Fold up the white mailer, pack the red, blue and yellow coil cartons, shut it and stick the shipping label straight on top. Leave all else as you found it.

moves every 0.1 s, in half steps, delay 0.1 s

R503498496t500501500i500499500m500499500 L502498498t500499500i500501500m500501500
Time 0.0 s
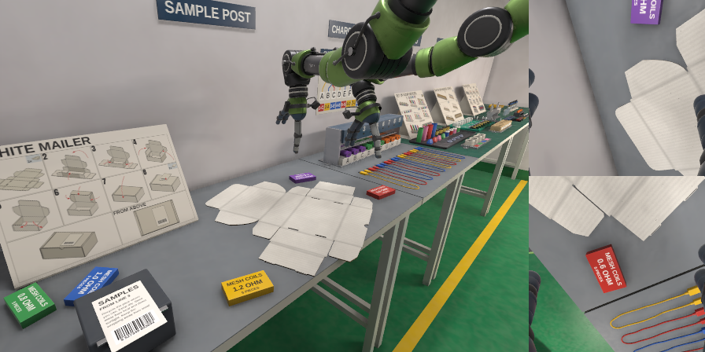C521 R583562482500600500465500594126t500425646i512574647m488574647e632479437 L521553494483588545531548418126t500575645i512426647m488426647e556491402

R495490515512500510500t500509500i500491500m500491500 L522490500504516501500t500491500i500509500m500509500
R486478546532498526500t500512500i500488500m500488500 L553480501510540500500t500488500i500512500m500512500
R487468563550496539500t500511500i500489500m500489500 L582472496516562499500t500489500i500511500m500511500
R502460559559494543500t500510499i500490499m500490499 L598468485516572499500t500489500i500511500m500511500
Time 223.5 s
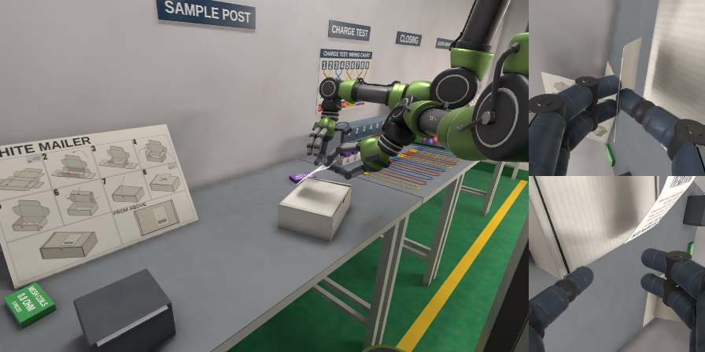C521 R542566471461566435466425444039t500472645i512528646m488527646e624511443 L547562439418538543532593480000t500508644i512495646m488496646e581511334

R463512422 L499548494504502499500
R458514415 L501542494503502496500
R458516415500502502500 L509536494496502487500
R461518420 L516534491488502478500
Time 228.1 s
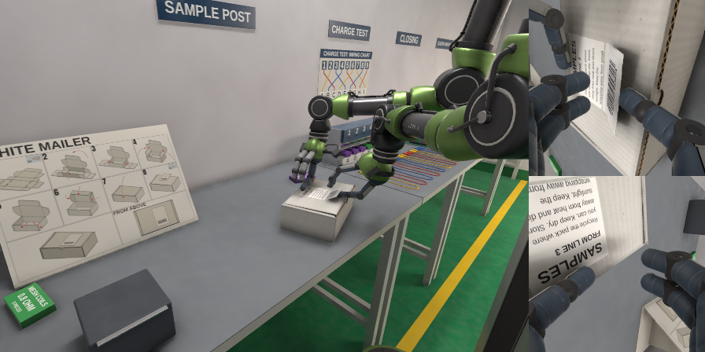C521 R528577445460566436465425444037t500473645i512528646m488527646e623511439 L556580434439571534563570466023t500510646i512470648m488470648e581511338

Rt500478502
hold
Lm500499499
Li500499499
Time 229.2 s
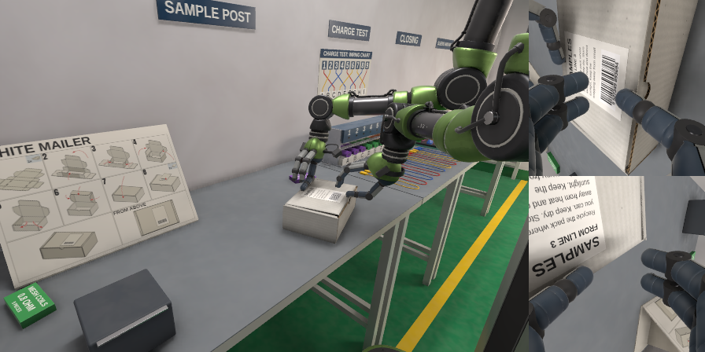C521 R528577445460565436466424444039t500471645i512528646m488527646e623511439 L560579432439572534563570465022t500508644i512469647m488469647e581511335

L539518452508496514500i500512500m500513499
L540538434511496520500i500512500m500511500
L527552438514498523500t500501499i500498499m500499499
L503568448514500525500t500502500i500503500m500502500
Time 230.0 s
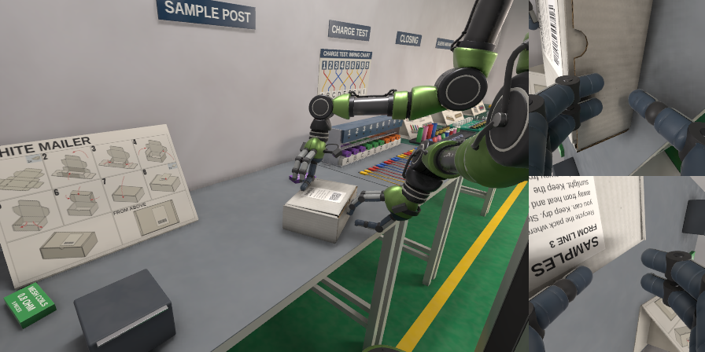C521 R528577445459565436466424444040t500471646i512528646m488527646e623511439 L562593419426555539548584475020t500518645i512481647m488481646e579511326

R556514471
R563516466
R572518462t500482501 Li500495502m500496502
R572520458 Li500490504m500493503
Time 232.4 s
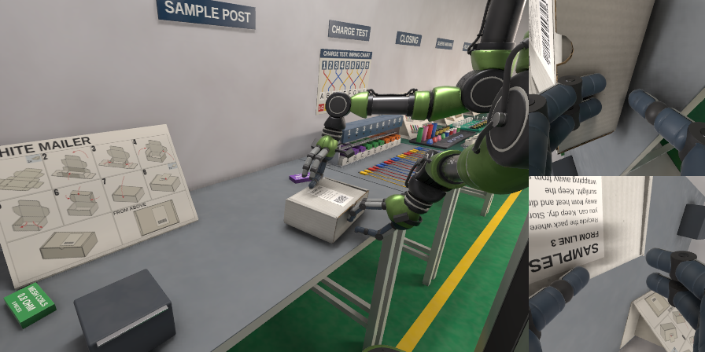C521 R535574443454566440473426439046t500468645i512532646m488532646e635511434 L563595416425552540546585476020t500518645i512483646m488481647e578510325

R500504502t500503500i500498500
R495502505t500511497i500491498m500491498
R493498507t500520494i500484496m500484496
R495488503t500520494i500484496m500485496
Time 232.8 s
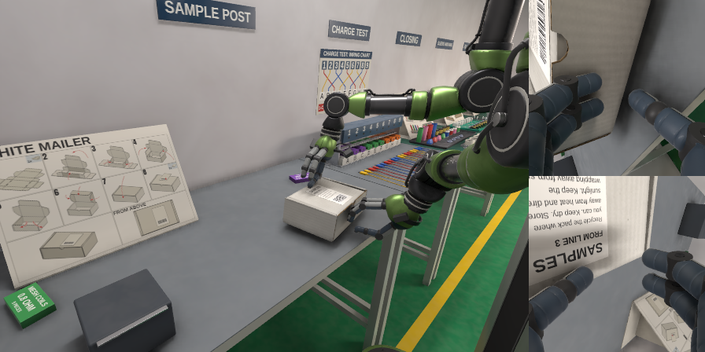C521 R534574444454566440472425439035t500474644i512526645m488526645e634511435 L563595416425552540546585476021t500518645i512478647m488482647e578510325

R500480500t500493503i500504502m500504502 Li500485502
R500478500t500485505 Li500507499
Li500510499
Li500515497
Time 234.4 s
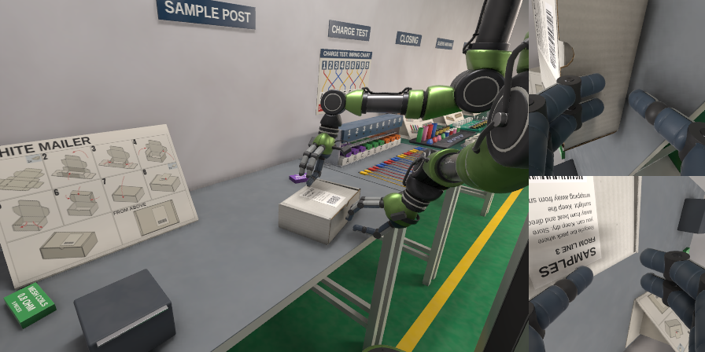C521 R532574443454566440464425445038t500471646i512527647m488527647e630511436 L561595419426553543546585474020t500518645i512482647m488482647e579510325

R498522498 L490500512
R500518498 L495500505500510500500
R502514498
hold
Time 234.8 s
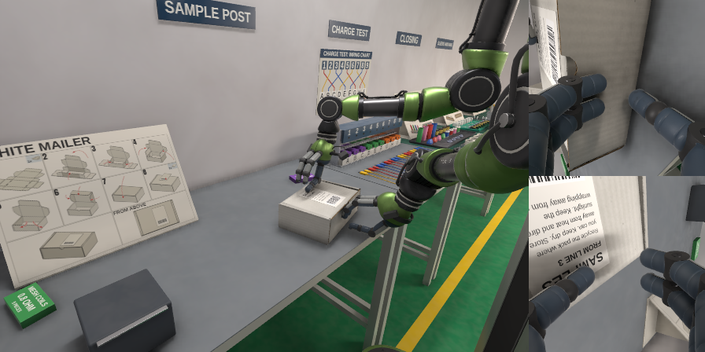C521 R531578443453566441459425448036t500474645i512527647m488527647e629511436 L560595420430553548544585470018t500518645i512483646m488483646e579510324

Rt500495501 L500500502500500500500i500498501
Rt500493502 Lm500498501
Rt500492502
Rt500491502
R503506494t500490502 Li500498501
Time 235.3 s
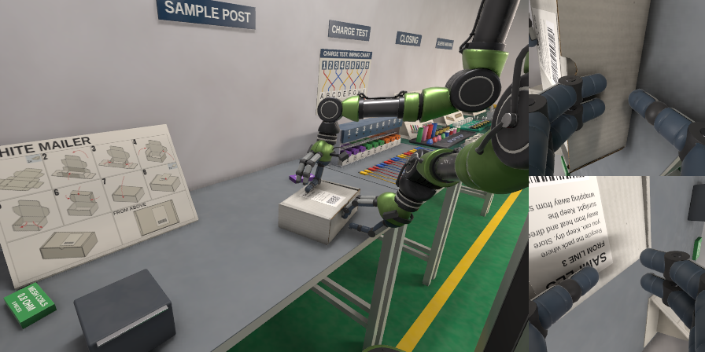C521 R531578443453566442459425448034t500476644i512527647m488527647e629511436 L560595421430553548544585470018t500518645i512483646m488483646e579510324

R507506493t500489502
R512506490t500488502 Lm500497501
R514506488 Li500497501
R517506487t500487503
R519506487t500487503
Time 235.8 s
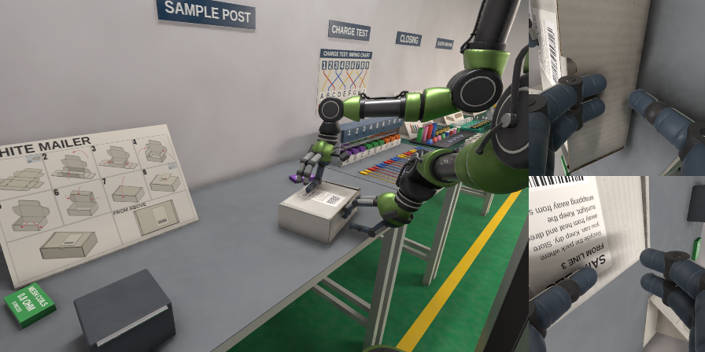C521 R532578442453566442459425448035t500475644i512527647m488527647e630511436 L560595421430553548544585470018t500518645i512483646m488483646e579510324

R519508487t500486503
R521508487t500486502
R521510487t500486502 Li500496501
R521510487t500485502 Lm500496500
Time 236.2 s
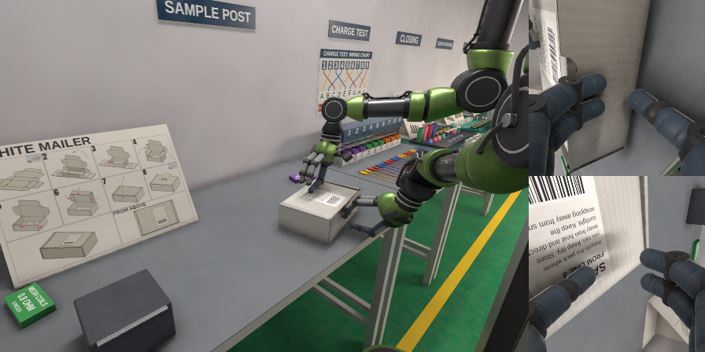C521 R534578441453566442460425448036t500474645i512527647m488527647e633511435 L560595421430553548544585470018t500518645i512483646m488483647e579510324

R521510487
R519510487t500484502 Lm500496501
R519510487 Li500496501
R521510487
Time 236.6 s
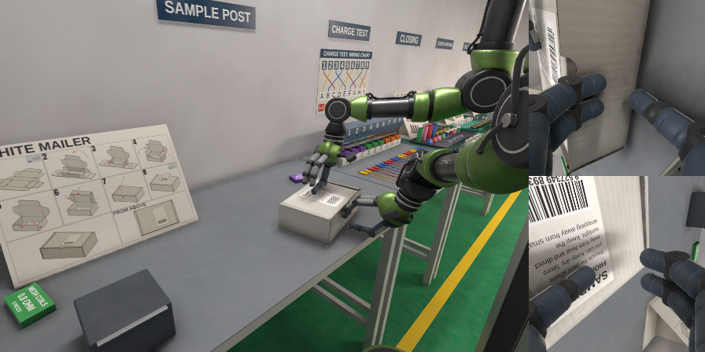C521 R536578440452566442460425448036t500473645i512527647m488527647e635511434 L560595421430553548544585470019t500518645i512483646m488482646e579510324

R521510485t500483502
R521510485 Li500495501
R521510485
R521510487t500482502
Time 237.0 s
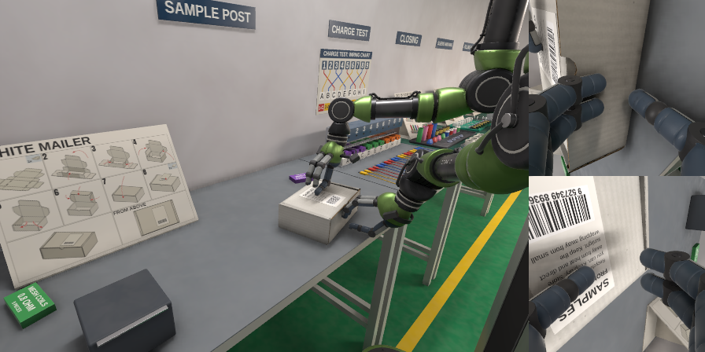C521 R538578438452566442460425448037t500473645i512527647m488527647e637511434 L560595420430553548544585470019t500518645i512483646m488482646e579510324

R521510487t500482501
R521510487
R521510485 Li500495502m500496502
R521512485
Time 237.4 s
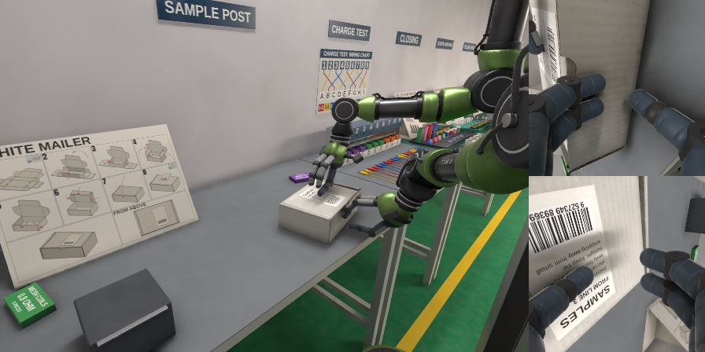C521 R540577437452566442460425448038t500472645i512527647m488527647e639511433 L560595420430553548544585470019t500518645i512482646m488482646e579510324

R521512485
R521512487
R521512487 L498498502
R519512487t500483502
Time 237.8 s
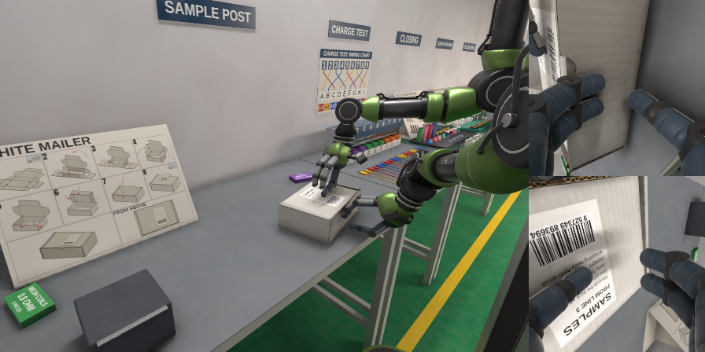C521 R542577435452566442460425448039t500471645i512527647m488527647e641511432 L560595420430553548544585470019t500518645i512482647m488482647e579510324

R519510487
R521510487 Li500496501
R521512485 Lm500496501
R521512485t500484502
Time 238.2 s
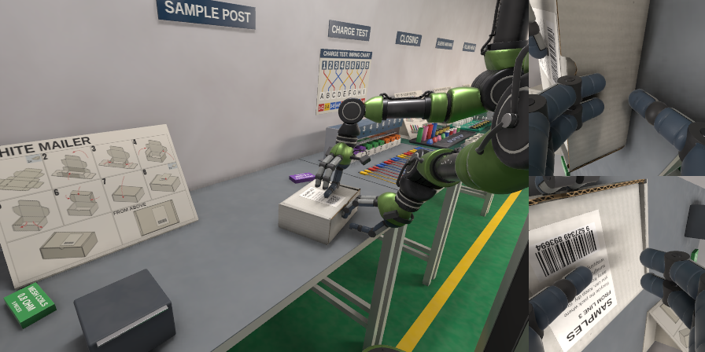C521 R544577434452566442460425448039t500470645i512527647m488527647e644510431 L560595420430553548544585470019t500518645i512482647m488482647e579510324

R521512485
R521512485
R521512485
R521512485
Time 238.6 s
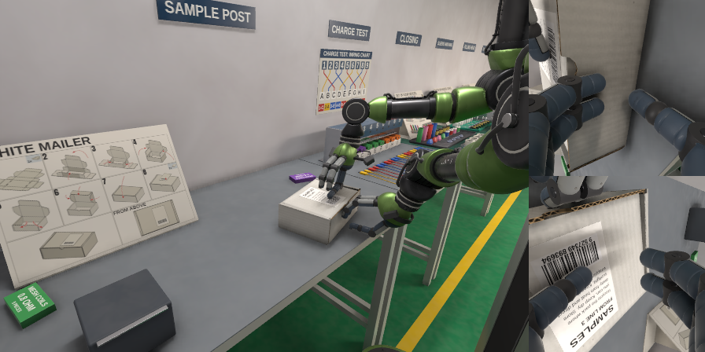C521 R546577433452566442460425448039t500471645i512527647m488527647e646510431 L560595420430553548544585470019t500518645i512482647m488482647e579510324

R521512485 Li500495501
R521510487
R521510487t500485502
R521510487
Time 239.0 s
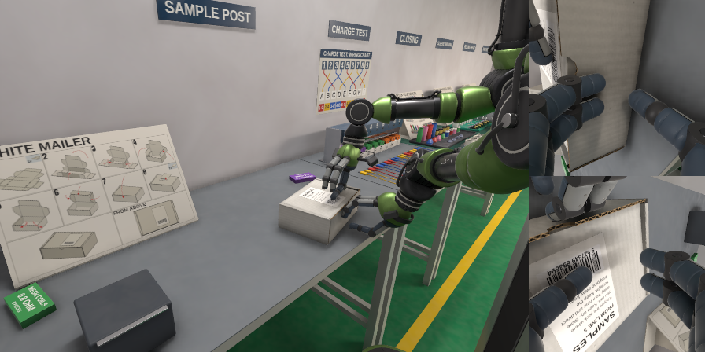C521 R548578431452566442460425448039t500471645i512527647m488527647e648510431 L560595420430553548544585470019t500518645i512482647m488482647e579510324

R516512489
hold
hold
R507510495 Lm500495500
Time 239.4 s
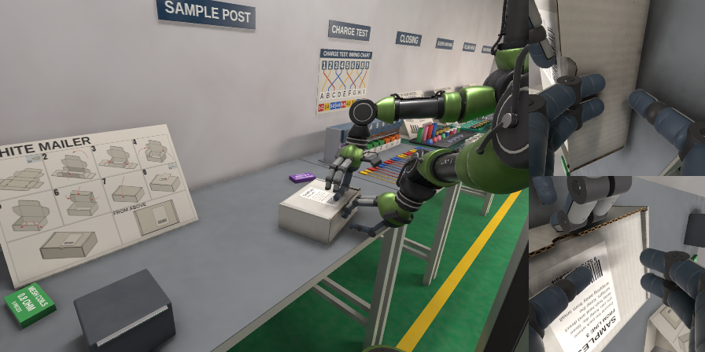C521 R550578430452566442460425448039t500471646i512527647m488527647e650510430 L560595420430553548544585470019t500518645i512482646m488482647e579510324

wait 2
Lm500497501
Rt500486502
Li500497501
R505508497t500483501i500504500m500504500 L500498500t500505500i500493501m500493501
R506488501t500473499i500512500m500512500 L505490485t500513501i500483501m500483501
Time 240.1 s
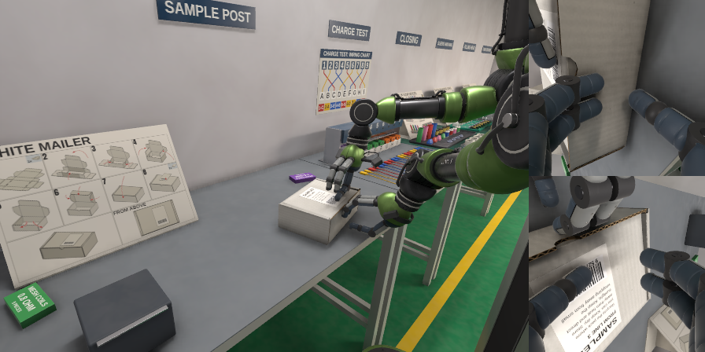C521 R550578430453566442459425448039t500471646i512527647m488527647e650509430 L560595420430553548544585470021t500519645i512481647m488481646e579510324

R508464512498502500500t500461497i500520500m500520500 L508478465t500521500i500471499m500472499
R522450549496508501500t500453493i500523500m500523500 L496458440498500498500t500525500i500464498m500464498
R535448589493516505500t500457492 L481440424t500525500i500458495m500459495
R549454622491520506500t500468491 L461426410495500495500i500473497m500474497
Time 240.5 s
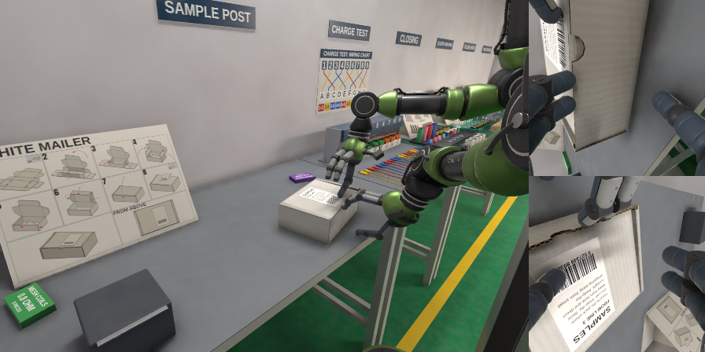C521 R552572433451565442459424450089t500441645i512548647m488548647e651509429 L561591415431554548544584469073t500542646i512452646m488452646e578509319

R555458636490524510500t500481493 L450418404495500493500i500496500m500497500
R556458642490524510500t500494497 L441414400495500493500i500510502m500510502
R556456642492526511500t500517506 L439412398495498493500m500511503
R558456642492524511500t500524508 L437412397495498493500
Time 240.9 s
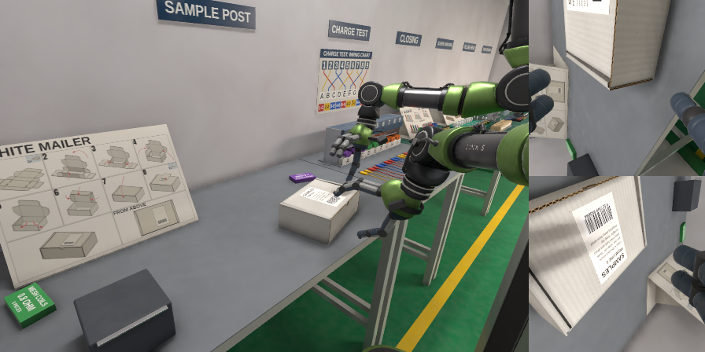C521 R559565455441559445457419460117t500419638i512554647m488554647e649509421 L553578399433558547548582467096t500555646i512441646m488441645e579504300

R557458638492524511500t500522506 L440414402495498493500i500503501
R545468603493518507500t500513503 L456436427
Rt500506501
R512492524
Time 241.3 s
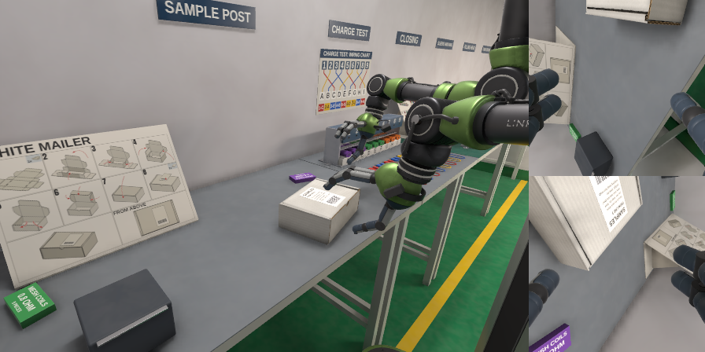C521 R567559475431553451457415469093t500443645i512554647m488554647e640510422 L544566385436562545551579465092t500555646i512445647m488445647e597496288

hold
hold
L498500498
hold
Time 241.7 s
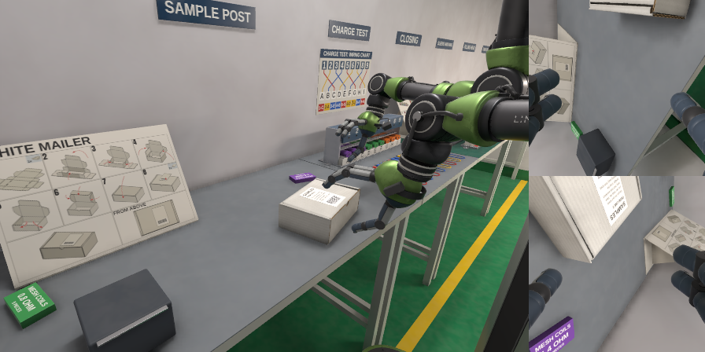C521 R568558477431553451457415469092t500444646i512554647m488554647e639510423 L543565384435561545551579465092t500555646i512445647m488445647e600495287

hold
hold
hold
hold
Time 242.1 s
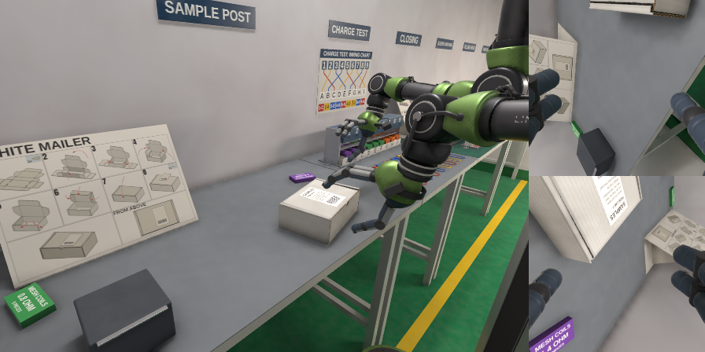C521 R568558477431553451457415469092t500444646i512554647m488554647e639510423 L543565384435561545551579465092t500555646i512445647m488445647e600495287

hold
hold
hold
hold
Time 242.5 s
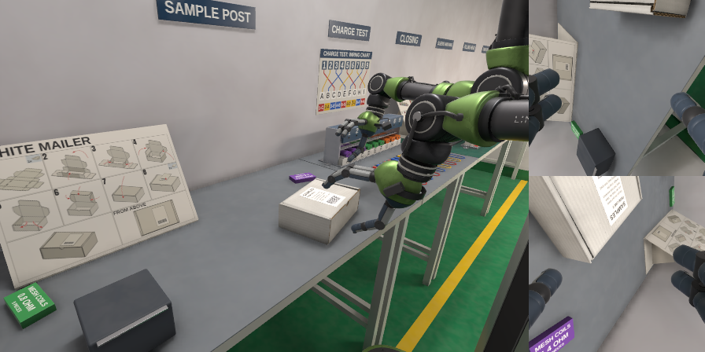C521 R568558477431553451456415469092t500444646i512554647m488554647e639510423 L543565384435561545551579465092t500555646i512445647m488445647e600495287

hold
hold
hold
hold
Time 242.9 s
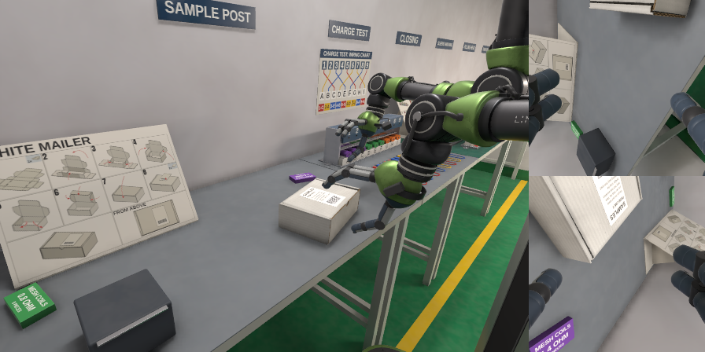C521 R568558477431553451457415469092t500444646i512554647m488554647e639510423 L543565384435561545551579465092t500555646i512445647m488445647e600495287

done
